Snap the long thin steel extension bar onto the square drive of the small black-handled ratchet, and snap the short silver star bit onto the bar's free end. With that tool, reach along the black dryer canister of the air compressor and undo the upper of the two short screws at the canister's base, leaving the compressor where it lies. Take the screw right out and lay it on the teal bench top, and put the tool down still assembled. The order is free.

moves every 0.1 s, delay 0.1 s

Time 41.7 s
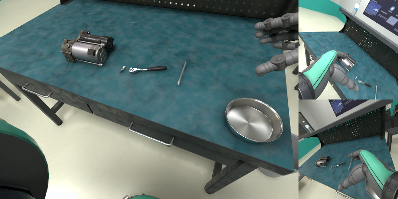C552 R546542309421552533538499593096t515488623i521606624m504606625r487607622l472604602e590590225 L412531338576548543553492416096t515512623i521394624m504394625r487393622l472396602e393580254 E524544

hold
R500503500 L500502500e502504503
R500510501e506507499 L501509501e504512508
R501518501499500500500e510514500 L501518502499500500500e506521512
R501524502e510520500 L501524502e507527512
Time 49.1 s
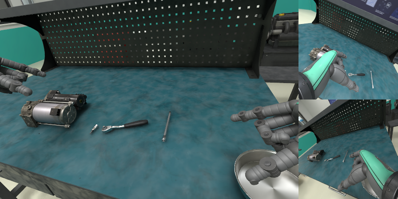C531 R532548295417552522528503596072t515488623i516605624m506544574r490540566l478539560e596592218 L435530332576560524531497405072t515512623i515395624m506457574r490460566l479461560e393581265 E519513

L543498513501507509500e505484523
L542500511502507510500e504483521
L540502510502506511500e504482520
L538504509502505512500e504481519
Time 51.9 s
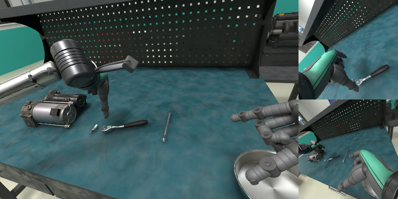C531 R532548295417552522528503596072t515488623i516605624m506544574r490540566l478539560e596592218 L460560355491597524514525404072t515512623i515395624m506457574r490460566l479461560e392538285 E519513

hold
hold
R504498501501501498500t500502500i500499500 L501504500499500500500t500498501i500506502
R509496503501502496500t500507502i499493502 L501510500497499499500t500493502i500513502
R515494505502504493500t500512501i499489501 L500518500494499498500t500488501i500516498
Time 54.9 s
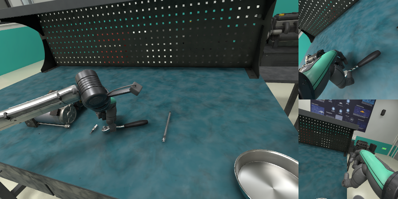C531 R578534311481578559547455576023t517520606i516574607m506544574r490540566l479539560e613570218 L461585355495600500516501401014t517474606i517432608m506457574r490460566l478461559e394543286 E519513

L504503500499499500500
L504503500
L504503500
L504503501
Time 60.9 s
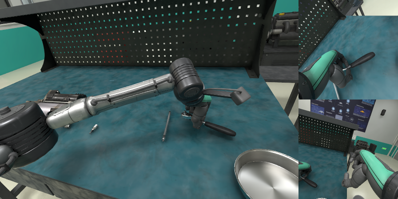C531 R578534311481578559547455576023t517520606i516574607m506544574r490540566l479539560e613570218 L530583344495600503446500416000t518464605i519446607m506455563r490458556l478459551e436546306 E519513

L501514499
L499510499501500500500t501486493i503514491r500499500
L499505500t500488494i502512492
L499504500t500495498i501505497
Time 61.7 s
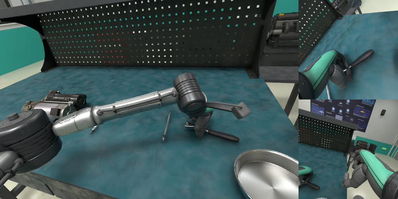C531 R578534311481578559547455576023t517520606i516574607m506544574r490540566l479539560e613570218 L532590344496600504444501417000t519465605i519445607m506455563r490458556l478459551e436550306 E519513

Lt500505501i499495500m500500501
Lt499510502i498488500m500501505r500502503l501502502
Li498487501m500501506r500501506l501502505
L500500500t498504501i498488501m500500506r500501505l500501504
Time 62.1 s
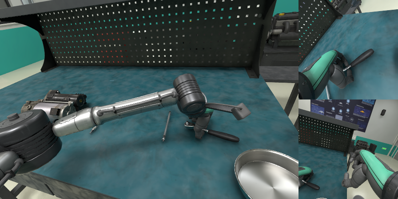C531 R578534311481578559547455576023t517520606i516574607m506544574r490540566l479539560e613570218 L532590344496600504444501417007t519470606i518440607m506455564r490459557l478459552e436550306 E519513

Lm500500506l500500503
Lt499500500i500498500m500501506r500500505l500500504
Lt500494498i501507498m500501503r500500503l501500503
Lt501489496i502513496m500500498r500499500l501500500
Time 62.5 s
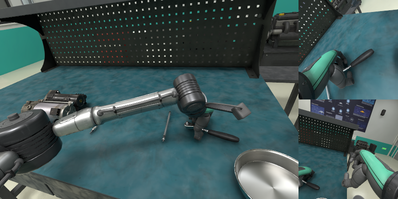C531 R578534311481578559547455576023t517520606i516574607m506544574r490540566l479539560e613570218 L532590344496600504445501417016t517474607i517430607m506456572r490460562l478461557e436550306 E519513

Lt502485494i503516494m500500497r500500497l501499497
Lt501490496i502510496m500500497r500500497
L500496500t499508503i498493504m500500502r500500502l500500502
L500490500t499512505i498489506m500501503r500501503l500501503
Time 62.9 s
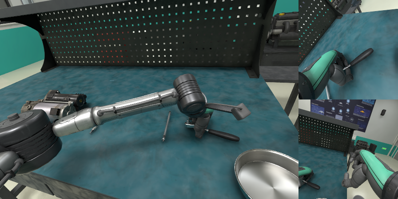C531 R578534311481578559547455576023t517520606i516574607m506544574r490540566l479539560e613570218 L532591344496600503445501417000t518463602i519443603m506457570r490460562l479460556e436550306 E519513

L500482500500501500500t499513504i498488505
L499476500t499505501i499496501m500500502r500500502l500500502
L492476501500503500500t500499500i500501500l500500501
L484480502501507500500i500502499e483490498
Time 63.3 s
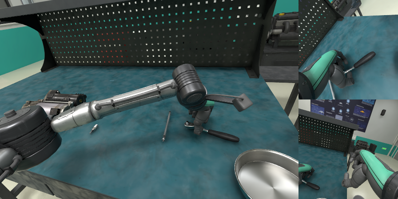C531 R578534311481578559547455576023t517520606i516574607m506544574r490540566l479539560e613570218 L532584344496600504444501417016t517475607i517431609m506457573r490460565l479461559e436547306 E519513

L474486505501511500500e472493495
L466493506502514501500e464497492
R499500500 L461498507502516501500
R498501501 L459498508502518500500
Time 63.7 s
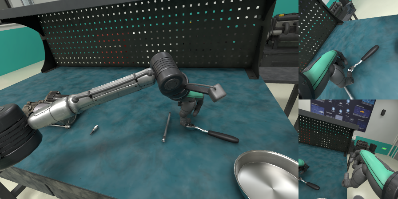C531 R578535311481578559547455576023t517520606i516574607m506544574r490540566l479539560e613570218 L521578346496600506432502427012t517472607i517433608m506457574r490460566l479461560e425545304 E519513

R493504505498501500500 L458498508502518500500
R486509509496501499500 L458499508502518501500
R478514516493501498500 L458499508502518501500
R472519521491502498500 L458499508502517501500
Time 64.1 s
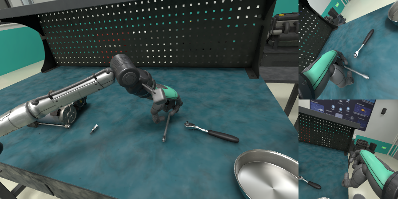C531 R575537313482580557548457576023t517520606i516574607m506544574r490540566l479539560e612570221 L503578350497599510415503448012t517472607i517433608m506457574r490460566l479461560e409546297 E519513

R467521524490503498500 L459499509503517501500e476497484
R466522524490502498500 L459499508503518501500e480496485
R466523524489502498500 L458498508502518501500
R466523525489502499500 L458499507502518501500
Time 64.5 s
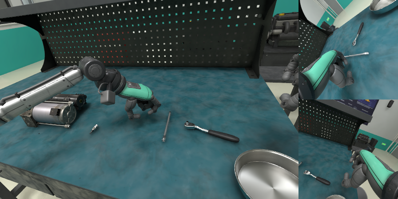C531 R562546323486588545549467581023t517520606i516574607m506544574r490540566l479539560e604568237 L485577353499599515404503472012t517472607i517433608m506457574r490460566l479461560e398545290 E519513

R466524525490503499500 L458500508502518501500
R466523525490503498500 L459499508503518501500
R466523525490502498500 L459499508503518501500
R465523524490502498500 L459499508502518501500
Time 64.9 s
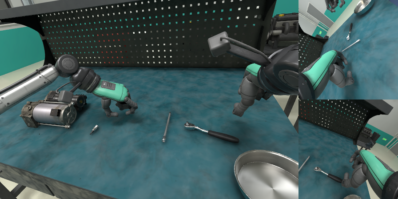C531 R547557333490595530552479583023t517520606i516574607m506544574r490540566l479539560e591567252 L467577357502598518400503499012t517472607i517433608m506457574r490460566l479461560e393545286 E519513

R465523524490502498500e469488525 L460500507502517502500
R465524525490502498500e474477523 L463501507502516502500e501497502
R467524524490502499500e476470521 L471504505502512501500
R470522522491502499500e473472518 L481507504501508501500
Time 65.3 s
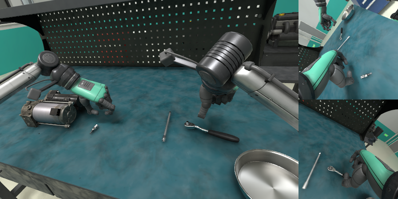C531 R532568343494599515554491584023t517520606i516574607m506544574r490540566l479539560e578560263 L450577360506598519403501524012t517472607i517433608m506457574r490460566l479461560e393545285 E519513

R477521517493502499500e474485512 L489513501500505501500
R484520512495501500500 L497514501
R491518507 L500511500
R497515502 L501507499
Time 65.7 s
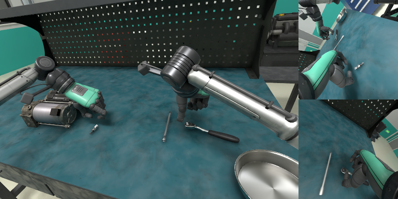C531 R521578351496600503556500583023t517520606i516574607m506544574r490540566l479539560e566554269 L445582361507598520405500533012t517472607i517433608m506457574r490460566l479461560e393546286 E519513

R500511500
R500508499 L500501500
L500500500
R501501500
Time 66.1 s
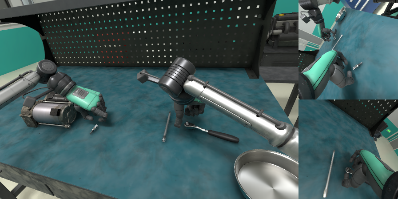C531 R520583351496600503556500583023t517520606i516574607m506544574r490540566l479539560e566556269 L445584361507598520405500533012t517472607i517433608m506457574r490460566l479461560e393546286 E519513

hold
hold
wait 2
R502502499 L499501498
R504503499 L499503497
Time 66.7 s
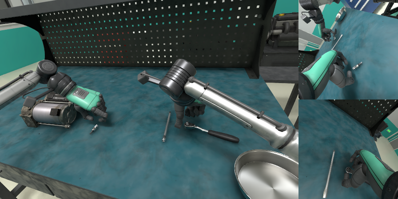C531 R521583351496600503556500583023t517520606i516574607m506544574r490540566l479539560e566556268 L445584361507598520405500532012t517472607i517433608m506457574r490460566l479461560e393546285 E519513

R504504499 L499503497
R503504498 L499503498
R503504498 L499503498
R504503499 L499503497
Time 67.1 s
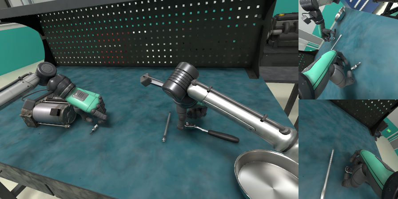C531 R522585351496600503556500583023t517520606i516574607m506544574r490540566l479539560e568558267 L444586360507598520405500532012t517472607i517433608m506457574r490460566l479461560e392546284 E519513

R505503499 L498503497
R504503499 L499503497
R504504499 L499503497
R504504499 L498503497
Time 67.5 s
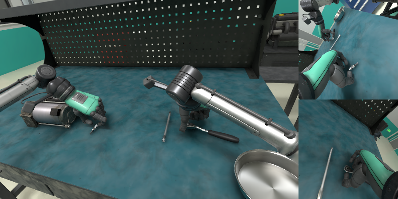C531 R524587351496600503556500583023t517520606i516574607m506544574r490540566l479539560e569558267 L444587359507598520405500533012t517472607i517433608m506457574r490460566l479461560e391546283 E519513

R503504499 L498504497
R502504499 L500504498
R501505500 L500505499
R500505500 L500505500
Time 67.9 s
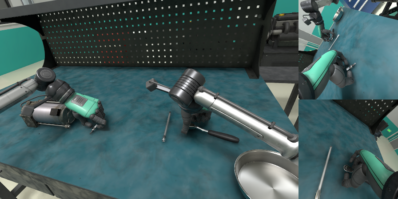C531 R525589350496600503556500583023t517520606i516574607m506544574r490540566l479539560e570560266 L443589358507598520405500533012t517472607i517433608m506457574r490460566l479461560e390547282 E519513

R500505500 L500505500
R500505500 L500505500
R500499500 L500499500
hold
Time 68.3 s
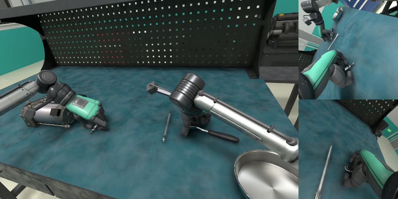C531 R526591351496600503556500583023t517520606i516574607m506544574r490540566l479539560e570561266 L443591358507598520405500532012t517472607i517434607m506457574r490460566l479461560e390547283 E519513

R500499500
hold
hold
hold
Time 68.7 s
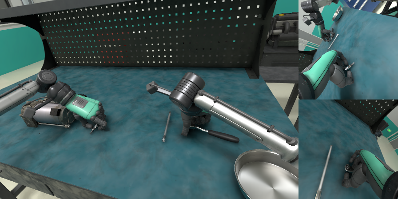C531 R526591350496600503556500583023t517520606i516574607m506544574r490540566l479539560e570561266 L443590358507598520405500533012t517472607i517433608m506457574r490460566l479461560e390547282 E519513

hold
R500501500
R500502500
R500504499
R500505499
R500499500
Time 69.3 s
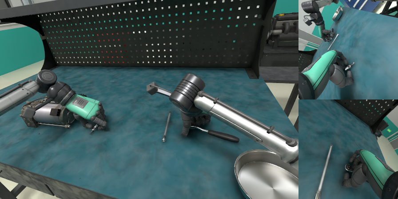C531 R526591351496600504556500583023t517520606i516574607m506544574r490540566l479539560e570561266 L443590358507598520405500533012t517472607i517433608m506457574r490460566l479461560e390547283 E519513

hold
hold
R500500499 Li500501500
hold
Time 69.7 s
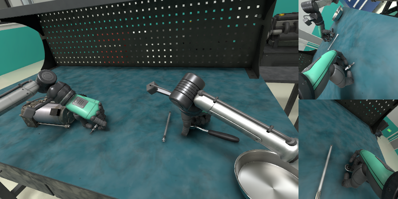C531 R526591351496600503556500583023t517520606i516574607m506544574r490540566l479539560e570561266 L443590358507598520405500533012t517472607i517433608m506457574r490460566l479461560e390547282 E519513

hold
R501499500
R502498500500499500500t500503500i500498500 L500500500t500498499i500502500
Rt501505500i501495500 Lt500495499i500505500
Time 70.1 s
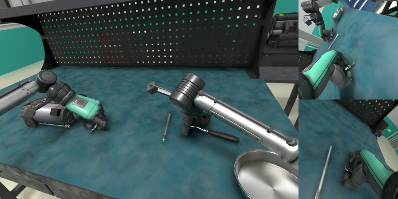C531 R526591351496600503556500583023t517520606i516574607m506544574r490540566l479539560e570561266 L443590358507598520405500533012t517472607i517434608m506457574r490460566l479461560e390547282 E519513

Lt500496500
Ri500495500 Lt500497500i500505500
Rt499498500i500495500 Lt500498500i500505500
R500499500t499497500 Li500505500
